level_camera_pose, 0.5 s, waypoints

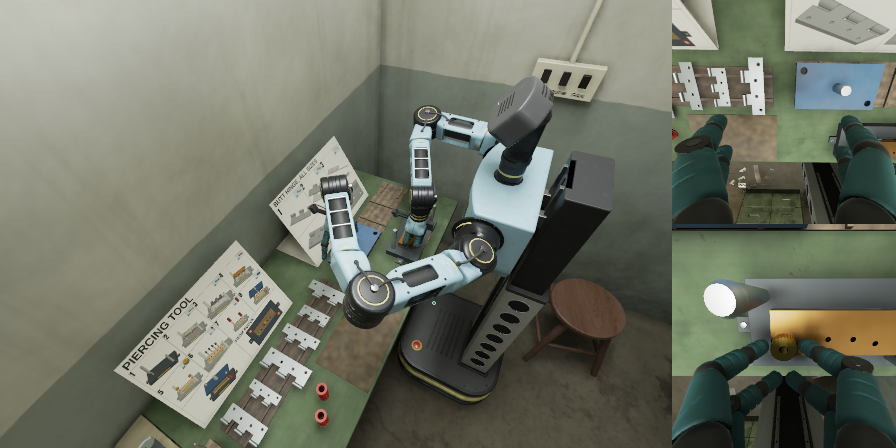R 207 931 711, 0 100 0, 49 0 87, 29, tips 18 -23 130, 19 22 131, -19 9 127, -19 -10 127. L -46 781 607, 0 100 0, 49 0 87, 112, tips 19 66 131, 19 -66 131, -19 -66 131, -19 66 131. Base. Camera 1002, -6 75 66, 100 8 0
R552733428500600500549500587029t500500500i500500500m500500500r500500500 L488695402500600500549500587112t500500500i500500500m500500500r500500500 B500500500

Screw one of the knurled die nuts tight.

R551733433500600500428500569030t500499501m500514504r500486504
